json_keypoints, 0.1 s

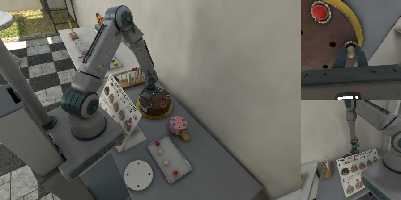R 480 -1 116, 0 -1 -100, -96 -26 1, 23. Base. Camera -86 -489 882, 54 46 -70, 69 -72 6
{"arm": {"points": [481.0, 0.2, 236.2, 501.2, 4.8, 116.1, 459.7, -6.5, 116.3]}, "base": [0.0, 0.0, 0.000]}

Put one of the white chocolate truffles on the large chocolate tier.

{"arm": {"points": [479.9, 0.3, 229.4, 500.6, 4.9, 109.4, 460.5, -6.4, 109.3]}}
